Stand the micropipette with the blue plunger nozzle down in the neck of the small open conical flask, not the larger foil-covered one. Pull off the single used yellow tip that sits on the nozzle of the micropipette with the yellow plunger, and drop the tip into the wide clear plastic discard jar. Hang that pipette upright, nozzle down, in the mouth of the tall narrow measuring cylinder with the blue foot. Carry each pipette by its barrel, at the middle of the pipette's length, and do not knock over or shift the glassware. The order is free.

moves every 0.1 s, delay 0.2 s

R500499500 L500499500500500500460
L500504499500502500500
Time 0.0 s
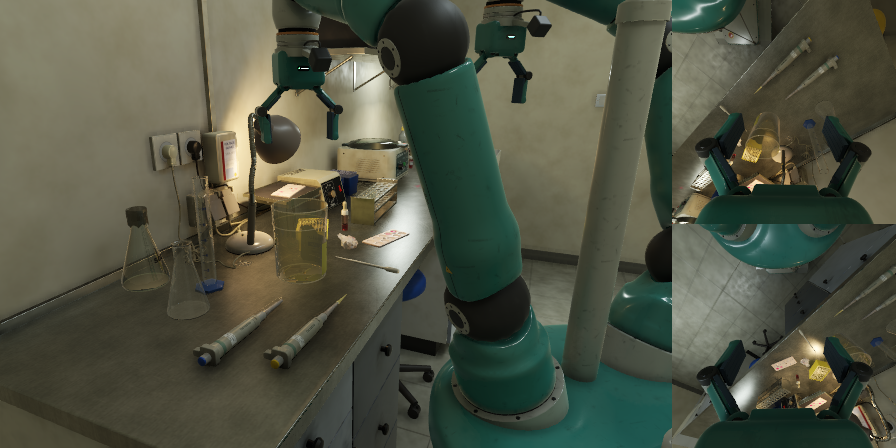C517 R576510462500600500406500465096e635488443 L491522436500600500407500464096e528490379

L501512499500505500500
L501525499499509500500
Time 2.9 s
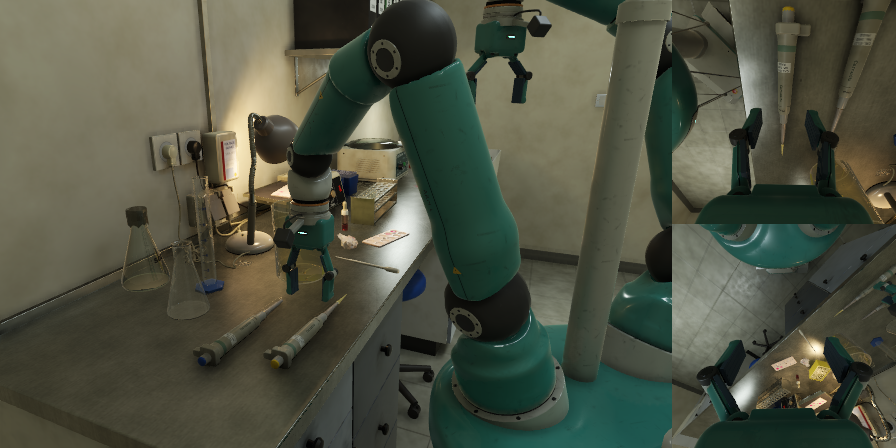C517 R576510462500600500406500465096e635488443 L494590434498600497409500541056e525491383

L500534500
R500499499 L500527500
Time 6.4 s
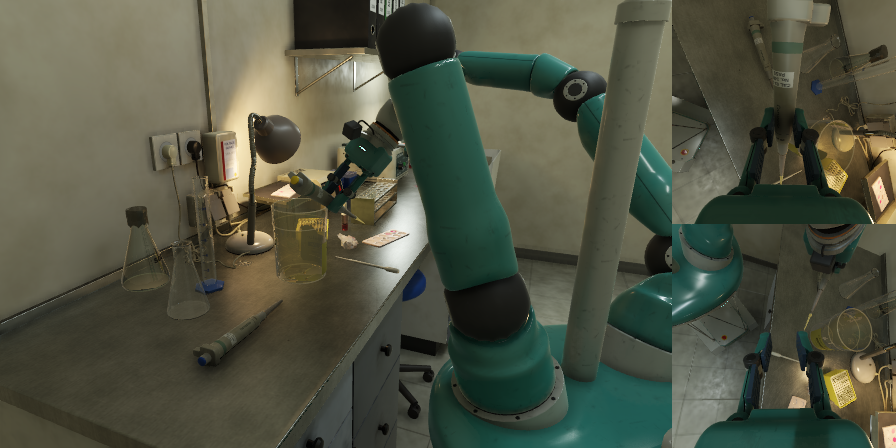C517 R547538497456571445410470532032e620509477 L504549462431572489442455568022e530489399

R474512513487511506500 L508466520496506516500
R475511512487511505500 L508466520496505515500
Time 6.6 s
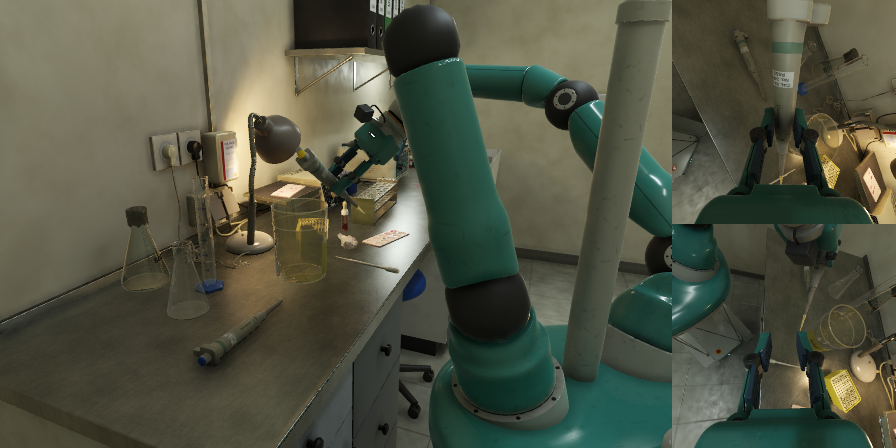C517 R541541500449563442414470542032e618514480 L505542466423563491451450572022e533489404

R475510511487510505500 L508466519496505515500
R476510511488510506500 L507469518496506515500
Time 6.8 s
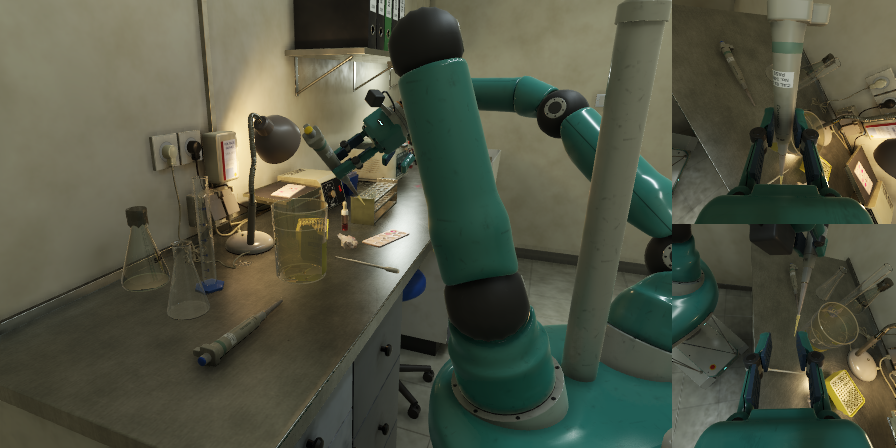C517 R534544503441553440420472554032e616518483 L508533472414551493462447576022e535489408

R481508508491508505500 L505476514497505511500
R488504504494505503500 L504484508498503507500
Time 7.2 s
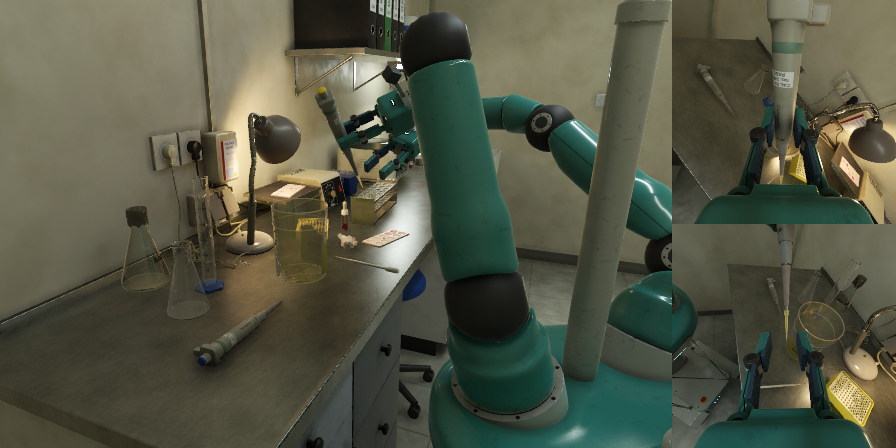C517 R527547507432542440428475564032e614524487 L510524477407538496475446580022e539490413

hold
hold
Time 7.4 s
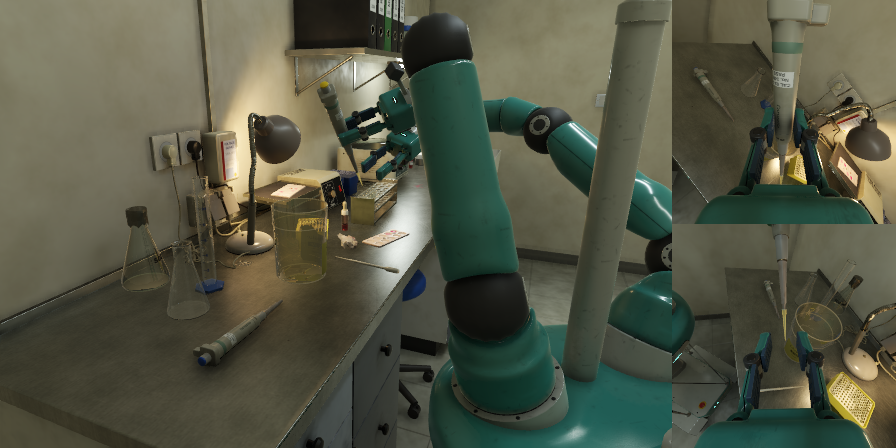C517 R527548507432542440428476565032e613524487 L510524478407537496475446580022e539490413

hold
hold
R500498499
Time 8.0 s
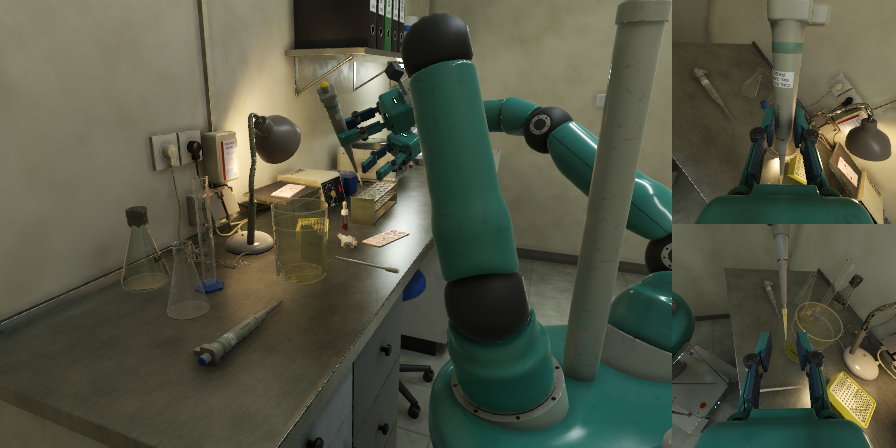C517 R527547507432542440428476565032e613524487 L510524478407537496475446580022e539490413

hold
R497501496
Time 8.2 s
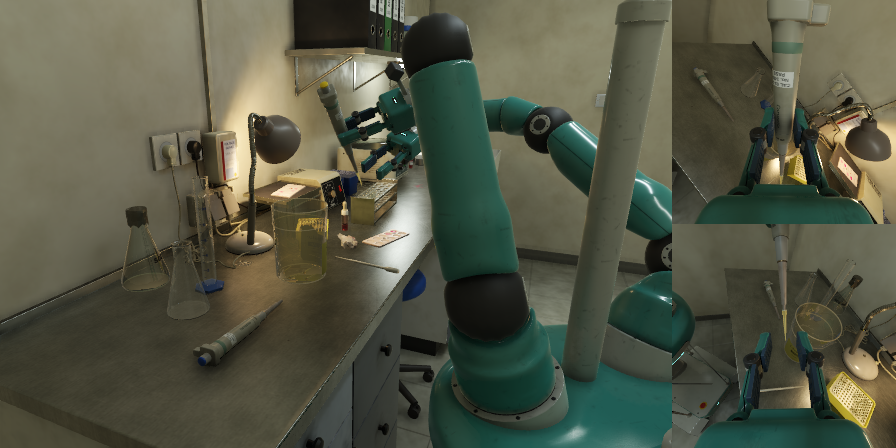C517 R527547507432542440428476565032e613524487 L510524477407537496475446580022e539490413

R492503492
R486506488501500501500
R483509485
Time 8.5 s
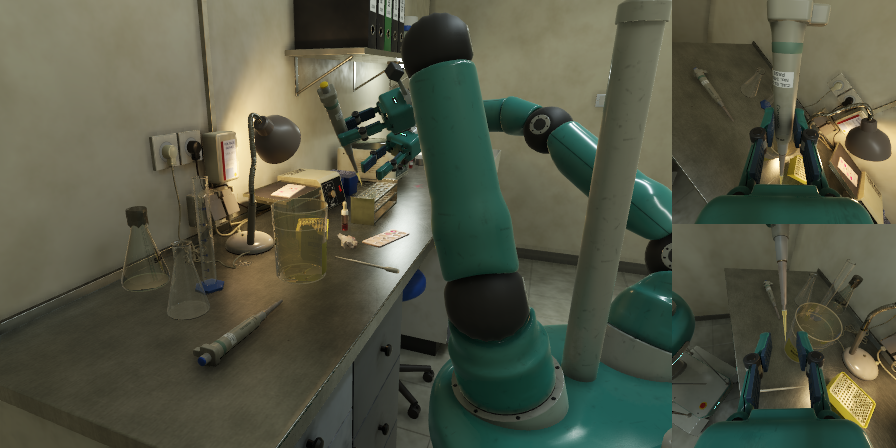C517 R526548506432542440428476565032e613524486 L510524478407537496475446580022e539490413

R486508487
R490505491500499500500
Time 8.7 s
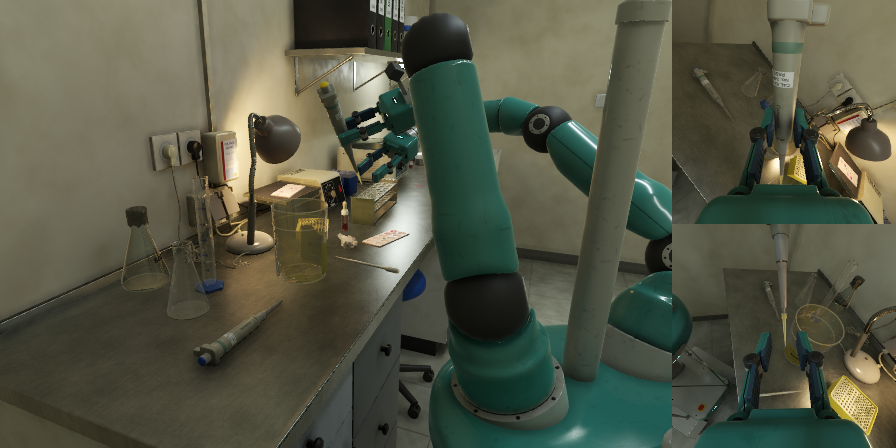C517 R523550503432542440428475565032e611523485 L510524477407537496475446580022e539490413

R495502496
hold
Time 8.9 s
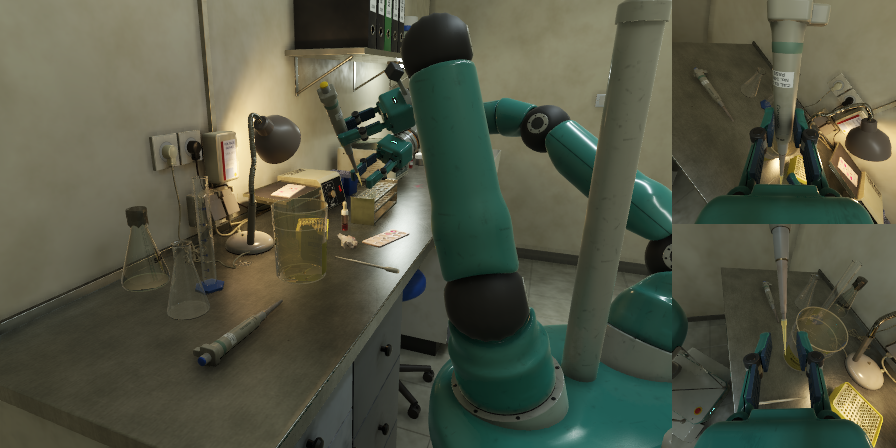C517 R519552500432542440428475564032e610524484 L510524477407537496475446580022e539490413

hold
R501498499500500501468
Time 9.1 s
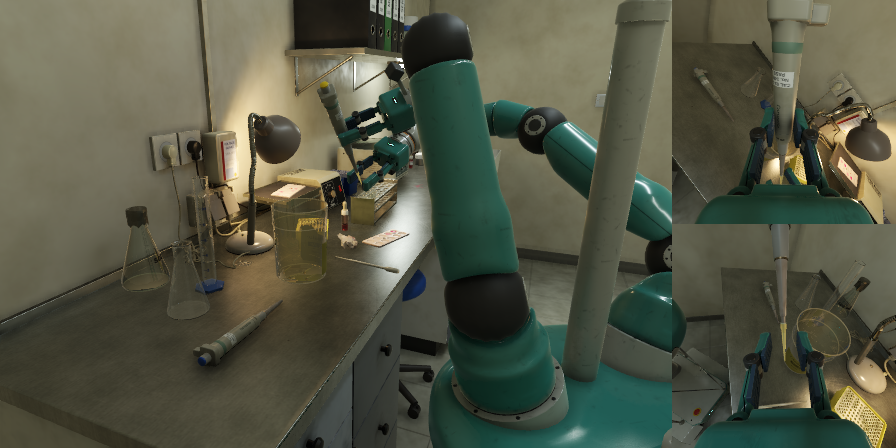C517 R519552500432542440427475564033e609524484 L510524478407537496475446580022e539490413

hold
hold
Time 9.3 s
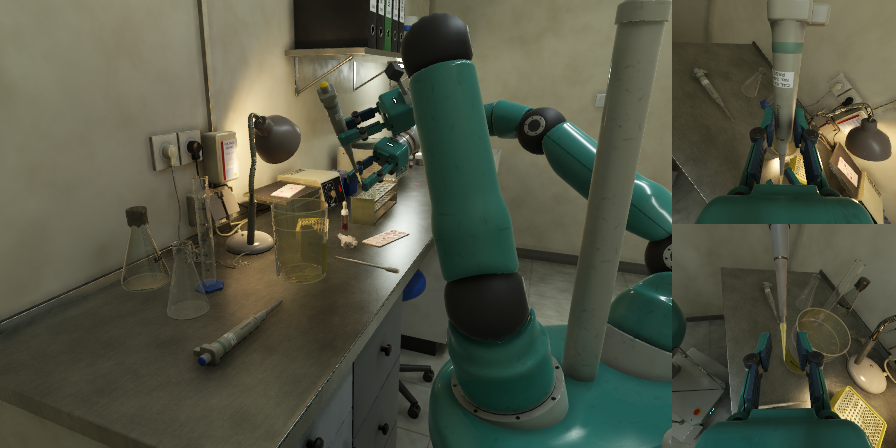C517 R519552500432542440427474564032e609524484 L510524477407537496475446580022e539490413

hold
hold
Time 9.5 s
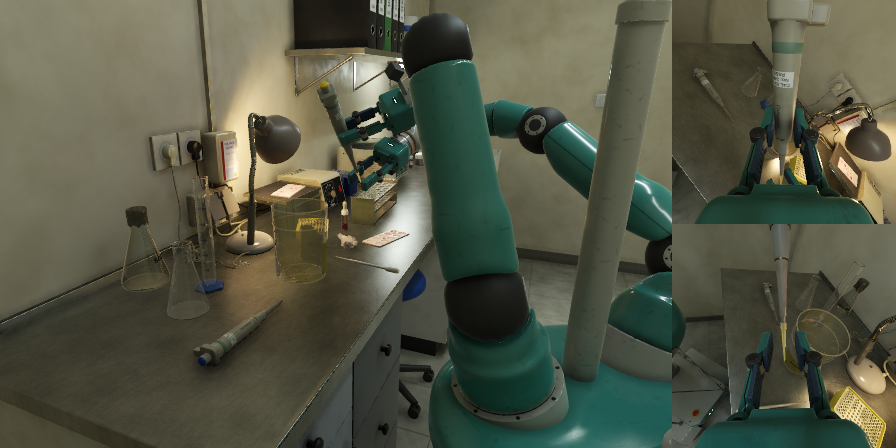C517 R519552500432541440428474564018e610524484 L510524477407537496475446580022e539490413

hold
hold
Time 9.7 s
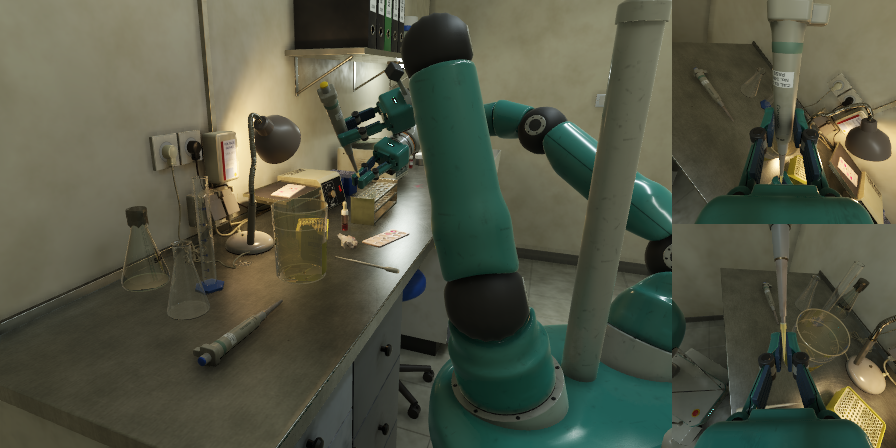C517 R519552500432541440428474564002e610524484 L510524477407537496475446580022e539490413

hold
R501501501
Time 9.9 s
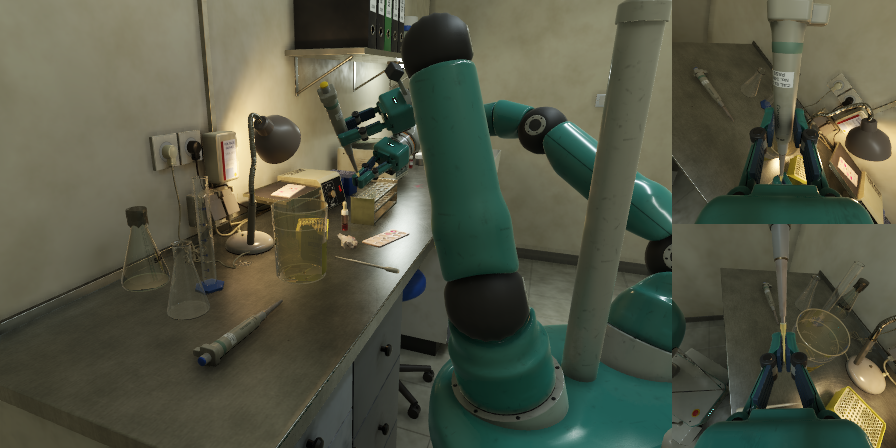C517 R519552500432541440428474564002e610524484 L510524477407537496475446580022e539490413

R502503503
R504508507
R505512510
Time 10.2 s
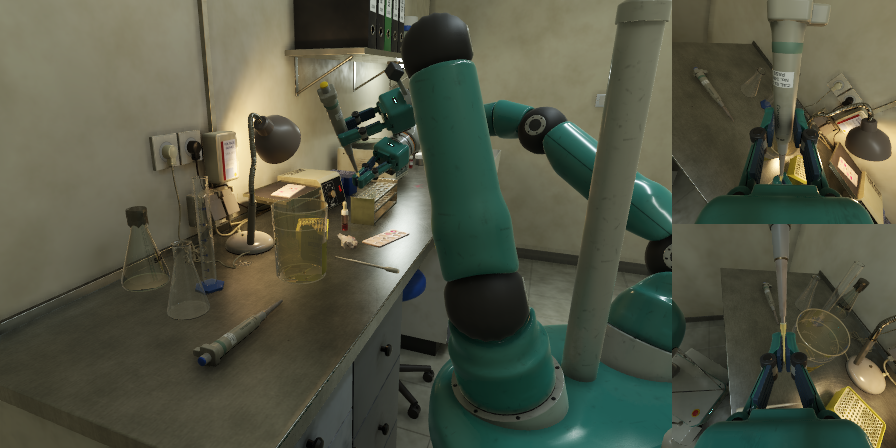C517 R519552500432541439427474564002e609524485 L510524478407537496475446580022e539490413

R505513511
R504511509
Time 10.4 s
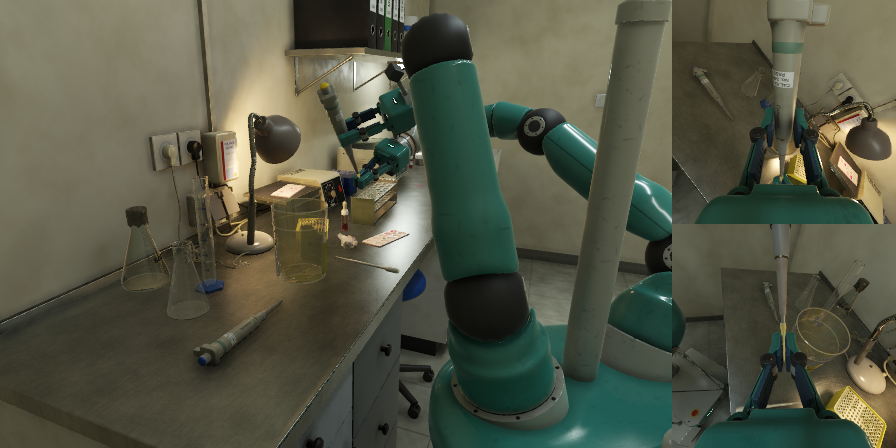C517 R520555503432541440428474564002e610526486 L510524477407537496475446580022e539490413

R504508507
R503505504
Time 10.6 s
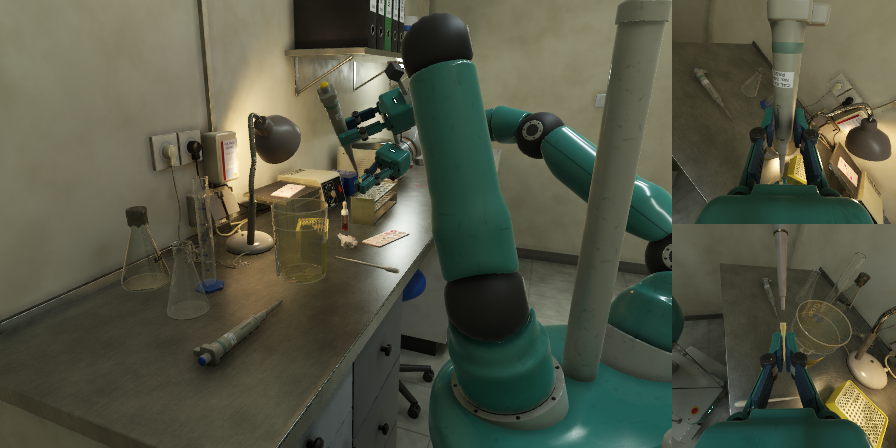C517 R521558505432541440428474564002e610528487 L510524477407537496475446580022e539490413

hold
hold
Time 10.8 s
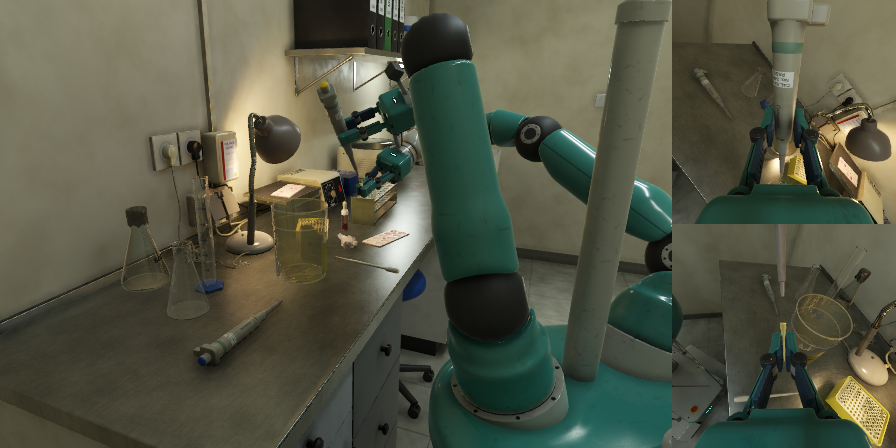C517 R522559506432541440428474564002e610529488 L510524478407537496475446580022e539490413

hold
R497498499499502500500 L492496500498501502500
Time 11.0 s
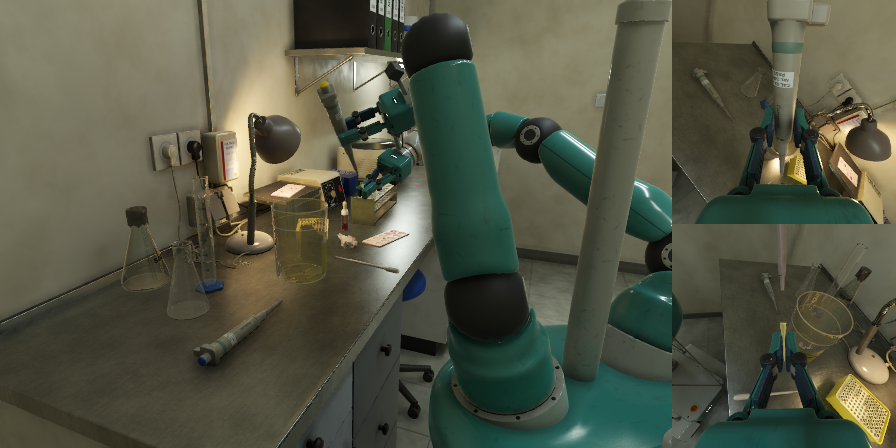C517 R522560506432541440428474564002e610529488 L510524477407537496475446580022e539490413

R492497499498504501500 L483494500495503503500
R484496498496506504500 L469490501491505505500
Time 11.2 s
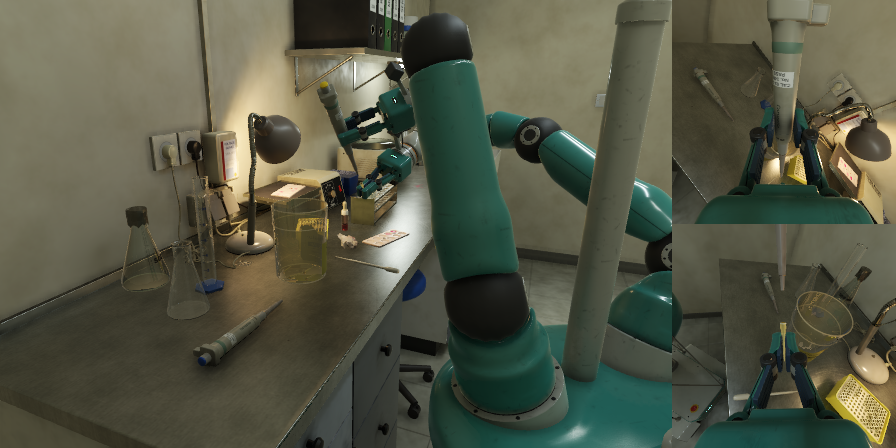C517 R521560506431541440428475565002e610529488 L508523478407536496476446581022e539490413

R478496496494508506500 L459486502488506508500
R474496496493510506500 L453485503487507510500
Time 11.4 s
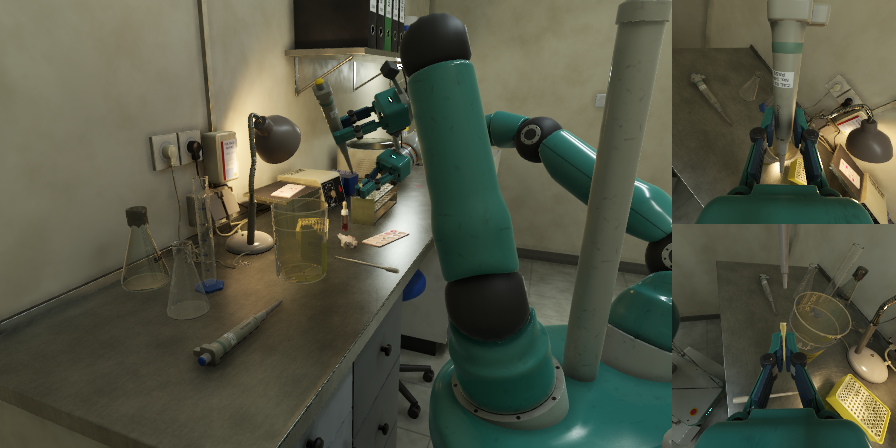C517 R519559506429539441430475567002e609529488 L504522478406534497479449584022e536490412

R472495497493511506500 L452485503486508510500
R472494497493511507500 L452484502486508510500
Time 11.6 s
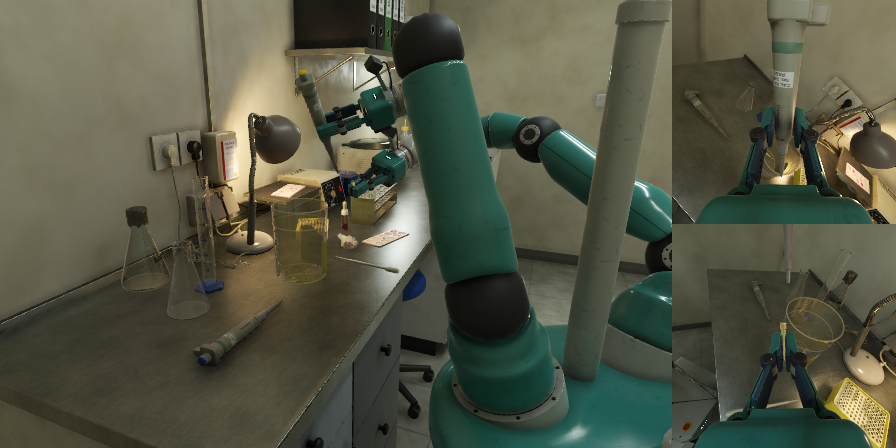C517 R514559505424533444436475573002e608528487 L495519479404528498485457589022e533490410

R472494497493511507500 L452484502486508510500
R472494497493512507500 L452484503486508510500
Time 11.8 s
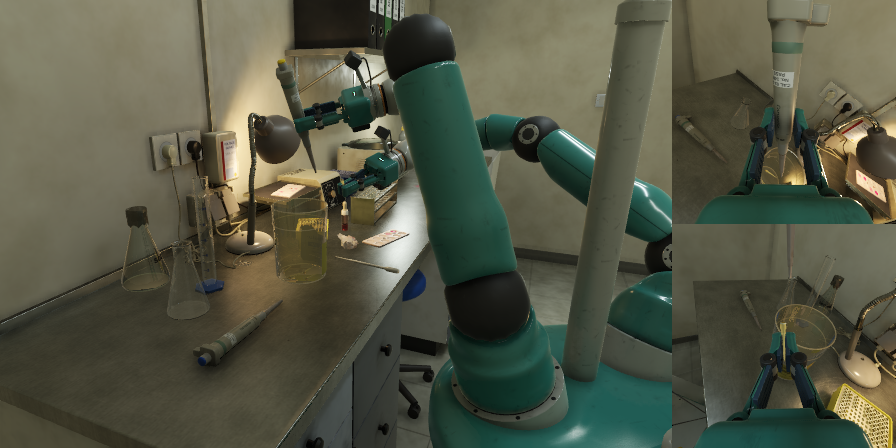C517 R506558504417525450445477580002e607528486 L481516480402519502495468595022e530491408

R473495497493512507500 L452484503487508510500
R474495497493510506500 L453484502487508510500
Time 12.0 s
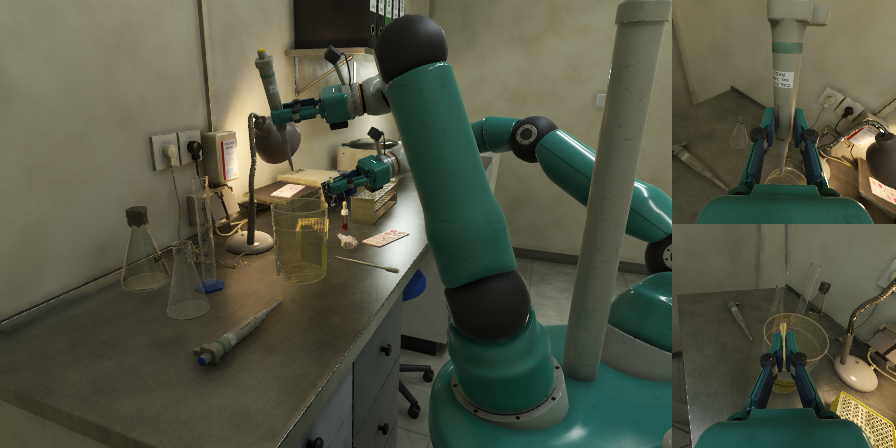C517 R501557504413519455451478585002e605528485 L473514480401514505501476597022e527491406

R477495498493509506500 L456485502487507509500
R483496498495507505500 L466488502490506507500
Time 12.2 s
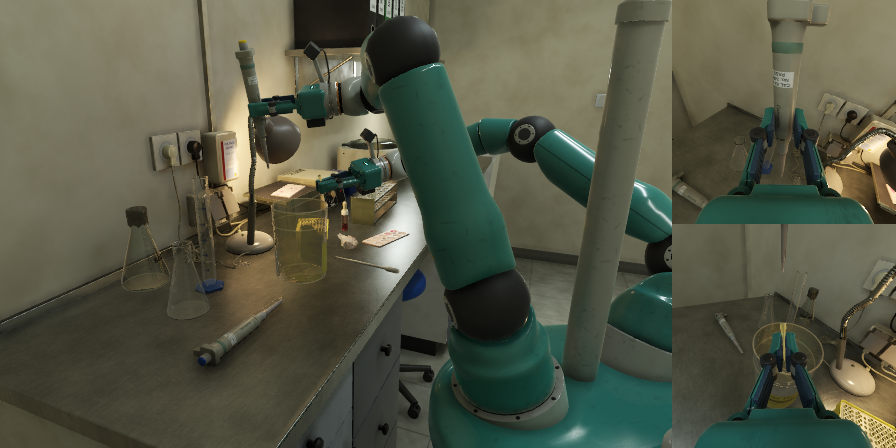C517 R494556504408511463461482590002e603529483 L460510481401506510510488599022e525492405

R490498499497505503500 L479491502494504505500
R496498499 L491495501497502503500
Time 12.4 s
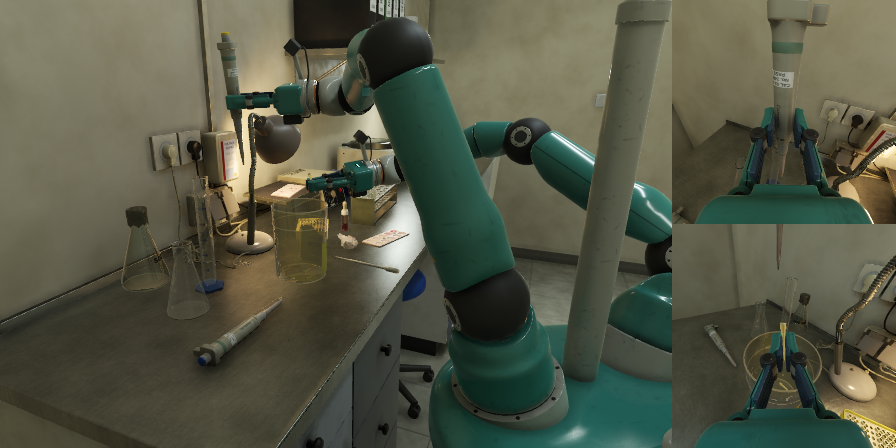C517 R491555503406507467466484593002e601529482 L453508481401503513513496599022e523493404

L498497500499501501500
hold
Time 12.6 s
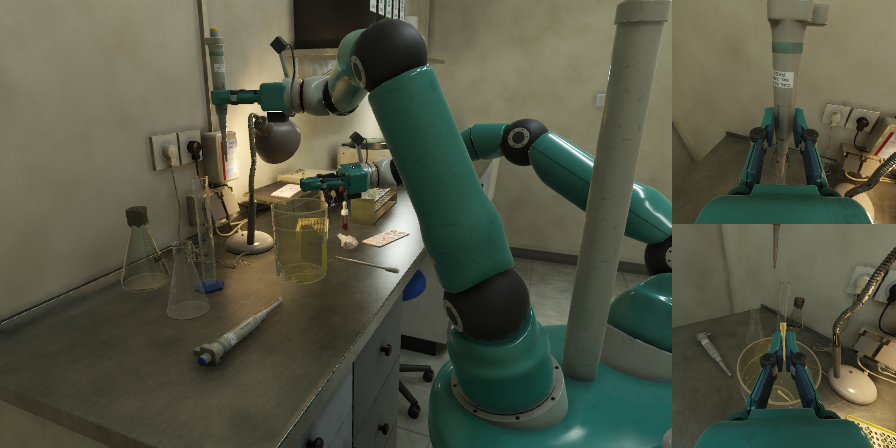C517 R489555503405505470469485594002e600529482 L449506482401500516516500599022e522493404

hold
hold
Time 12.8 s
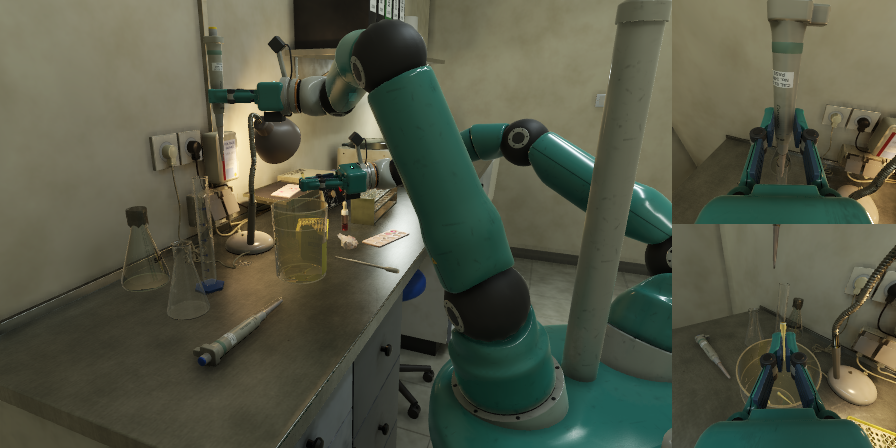C517 R489555503405505470469485594002e600529482 L449506482401500516516500599022e522493403

hold
R500498499500500500534 L495500500
L489502501
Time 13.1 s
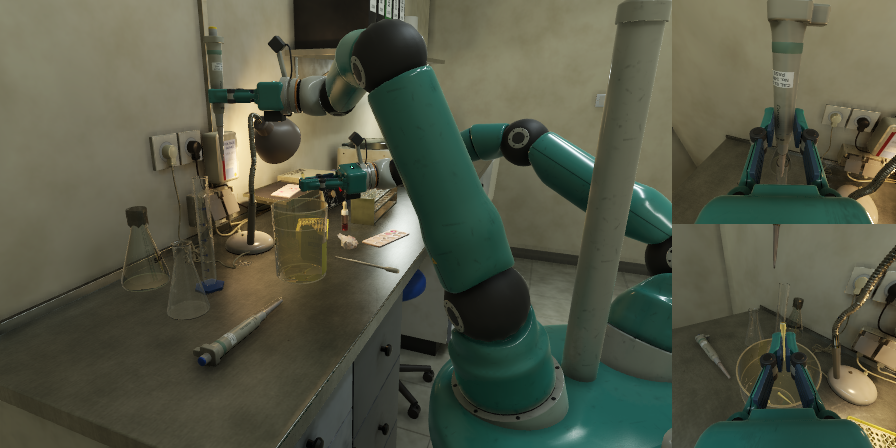C517 R489555503405505470469485594002e600529482 L449506482401500516516500599022e522493403

R500499499 L481504503
L475507506
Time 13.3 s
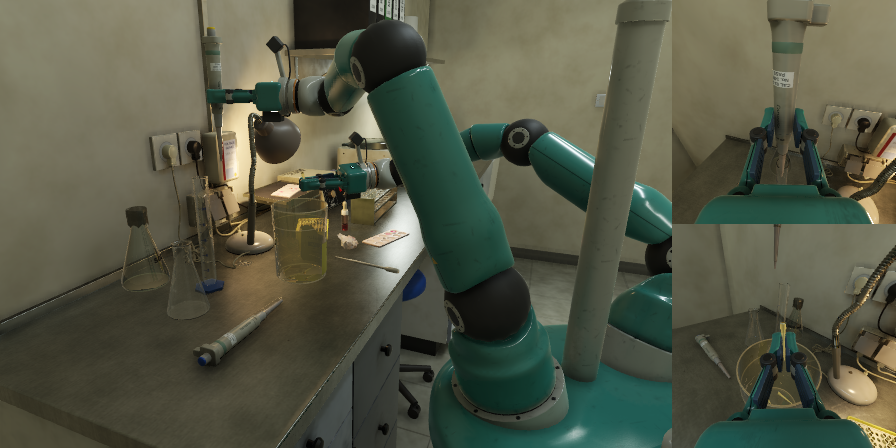C517 R489555503405505470469485594002e600529482 L447507482401500516516500599022e521493404

L476515505
L481524503
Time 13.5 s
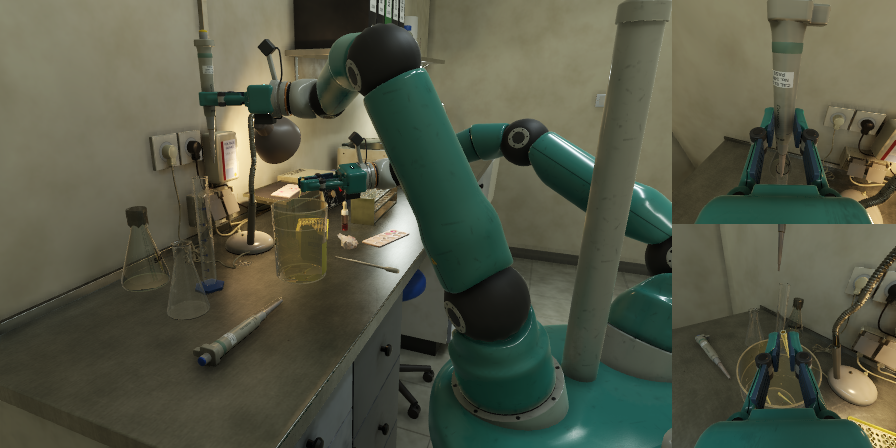C517 R489555503405505470469485594023e600529482 L442509484401500516516500599022e519495407

L490531501
R501498500 L497534500
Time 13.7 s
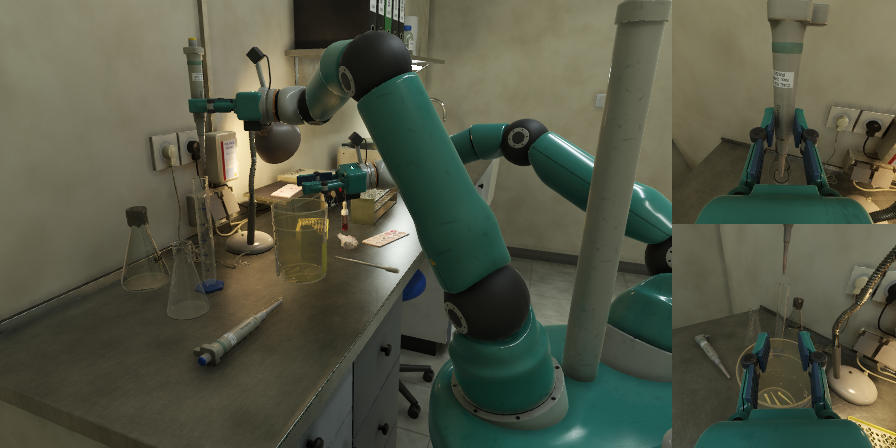C517 R489555503405505470469485594040e600529482 L436516485401500516516500599022e517496409

R504495503 L501535500500500499500
R509492507 L501533499
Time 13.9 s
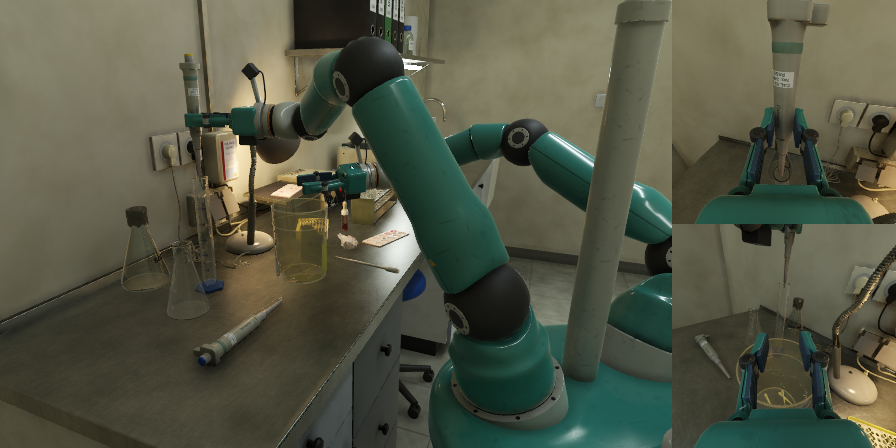C517 R489555503405505470469485594040e600529482 L436522485401500516516500599022e516498411

R516485513 L501524499
R521480518 L500515499
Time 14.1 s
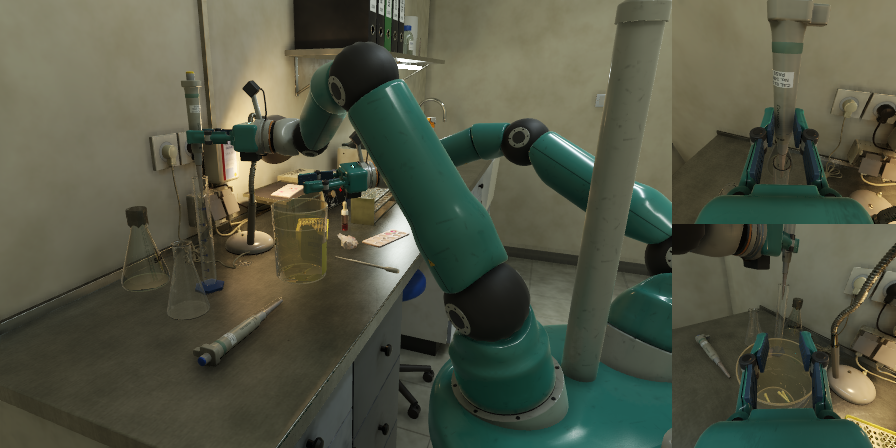C517 R491553505405505470469485594040e601529482 L436531485401501516516500599022e514499413

R524478520 L500506499
R524479519 L501501499
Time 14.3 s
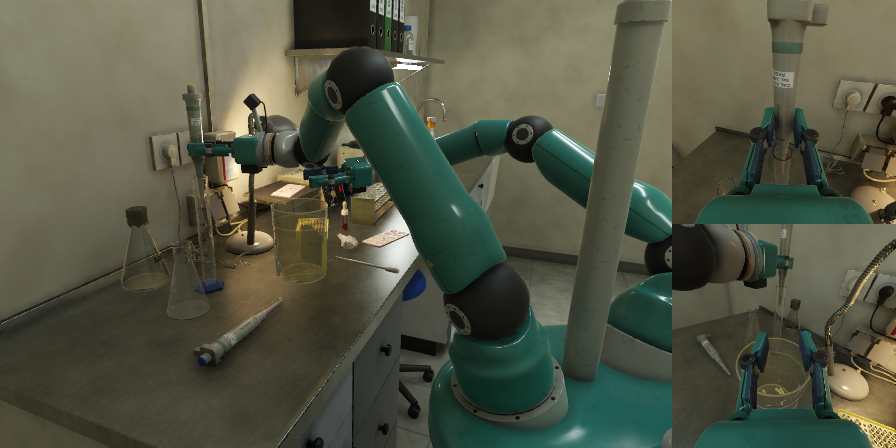C517 R495550509405505470469485594040e605527483 L436533485401501516516500599022e513500414

R518484515
R511489509
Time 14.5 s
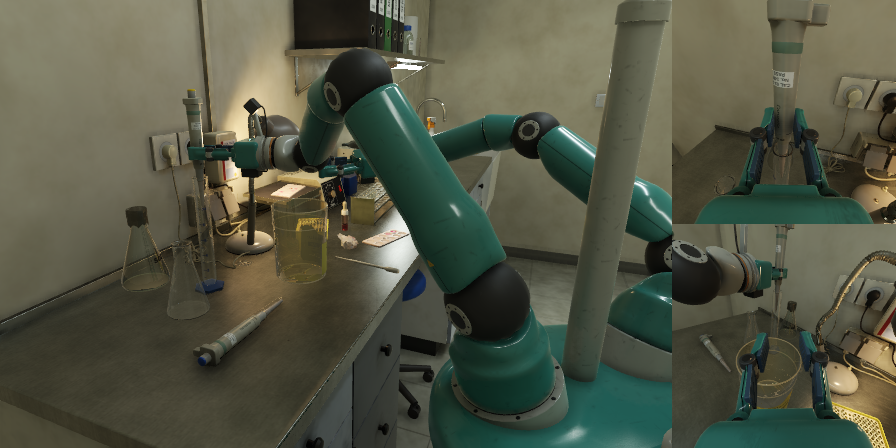C517 R501545514405505470469485594040e608525485 L436534485401501516516500599022e513500415

R505495504
hold
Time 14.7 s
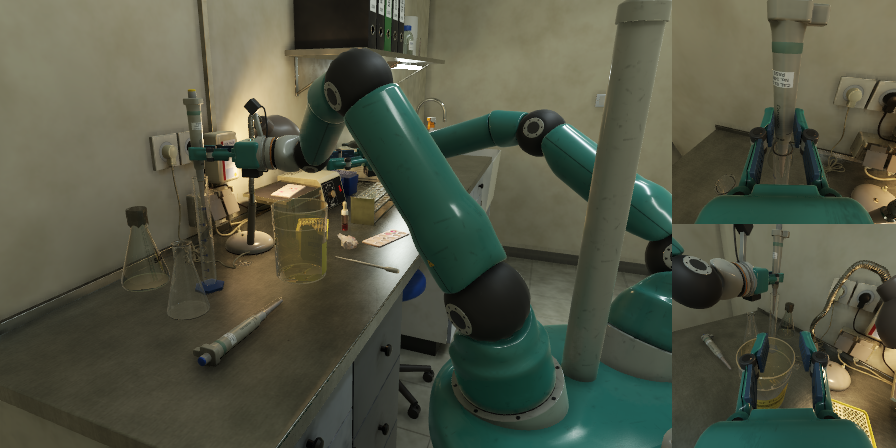C517 R503543516405505470469485594040e610525485 L436534485401501516516500599022e513500414

hold
hold
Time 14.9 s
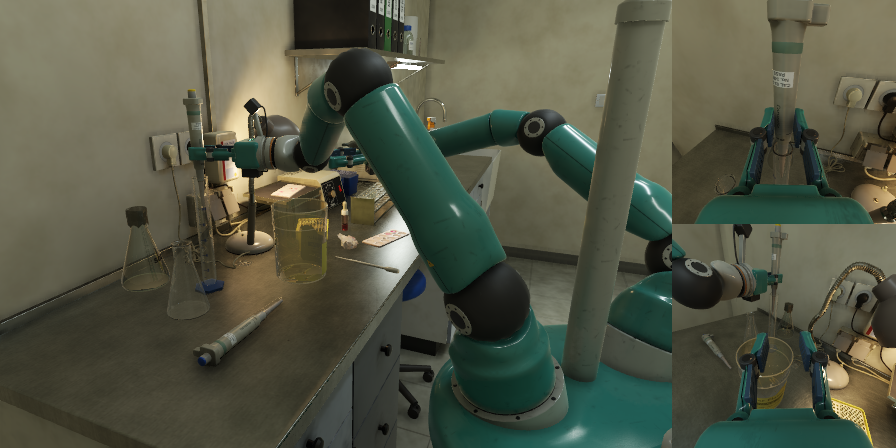C517 R503543516405505470469485594040e610525486 L436534485401501516516500599022e513500414

L500498499
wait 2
L500500499
L500503500
L500507500
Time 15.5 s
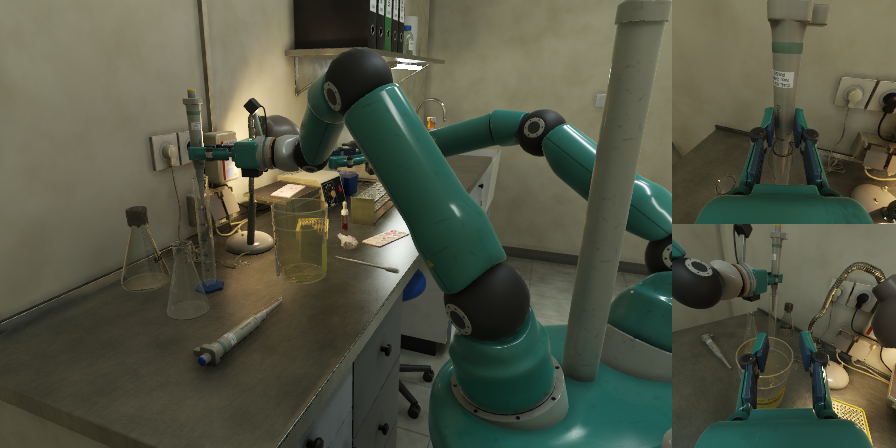C517 R503543516405505470469485594040e610525486 L436534485401501516516500599022e513500415

L500511499499500501500
L500513499
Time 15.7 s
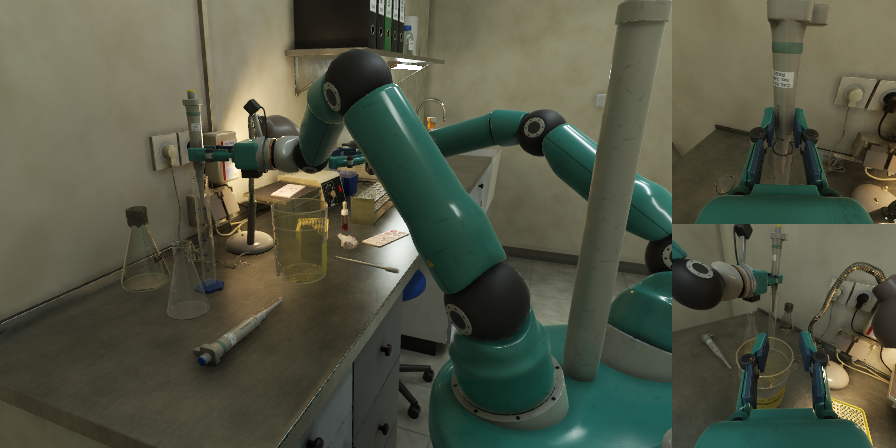C517 R503543516405505470469485594040e610525486 L436535485401501516516500599022e513501415

R500498499 L500513500500500500500
L500510499
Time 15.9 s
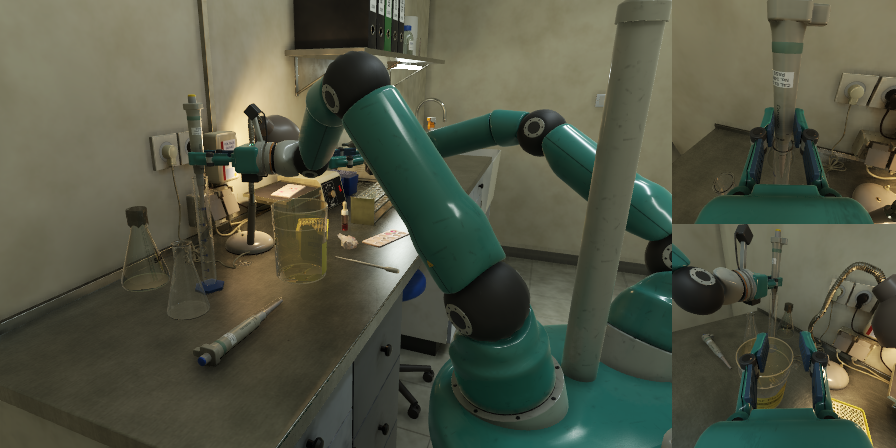C517 R503543516405505470469485594040e610525486 L436538485401500516516501599022e512502416

L501506499
hold
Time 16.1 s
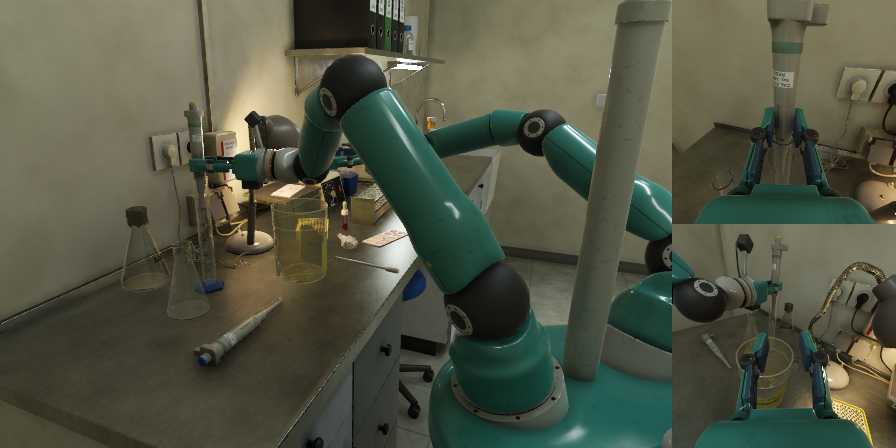C517 R503543516405505470469485594040e610525486 L436542485401500516516501599022e511503417

hold
hold
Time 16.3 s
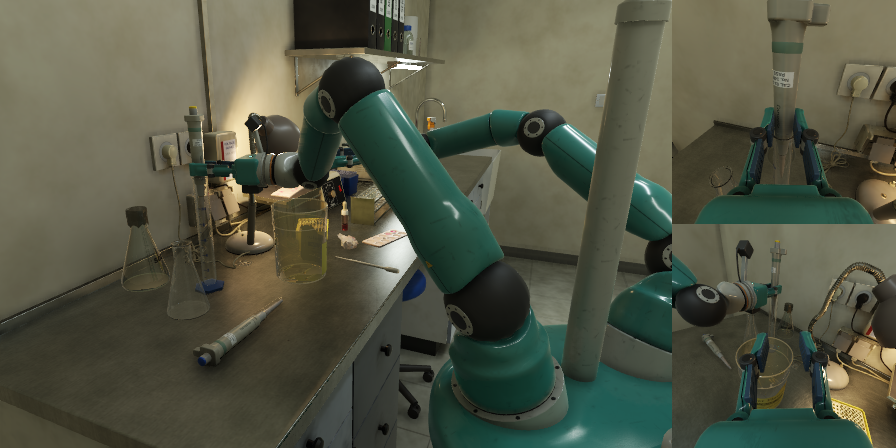C517 R503543516405505470469485594040e610525486 L436543485401500516516501599022e511503418

L500498499500500500526
hold
